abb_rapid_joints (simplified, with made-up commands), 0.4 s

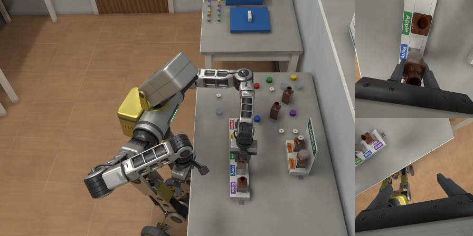R joints 1 122 34 118 -45 101 -138, 281 -291 325, 0 0 -100, 0 -100 0, 110. L joints 95 13 -91 91 -85 90 2, 425 -5 118, 0 0 -100, 97 25 0, 40. Torso joints 394. Base. Camera 588 -893 1469, -30 58 -76, 92 37 -8
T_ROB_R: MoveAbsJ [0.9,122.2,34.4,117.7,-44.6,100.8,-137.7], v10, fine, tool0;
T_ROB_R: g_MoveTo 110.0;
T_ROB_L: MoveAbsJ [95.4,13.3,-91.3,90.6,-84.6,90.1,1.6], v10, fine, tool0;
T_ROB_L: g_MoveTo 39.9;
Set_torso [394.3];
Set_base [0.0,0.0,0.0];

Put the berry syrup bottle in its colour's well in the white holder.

T_ROB_R: MoveAbsJ [1.0,122.1,34.4,117.8,-44.6,100.8,-137.7], v10, fine, tool0;
T_ROB_L: MoveAbsJ [92.7,13.1,-93.2,90.7,-87.2,87.5,4.9], v80, fine, tool0;
T_ROB_L: g_MoveTo 1.2;
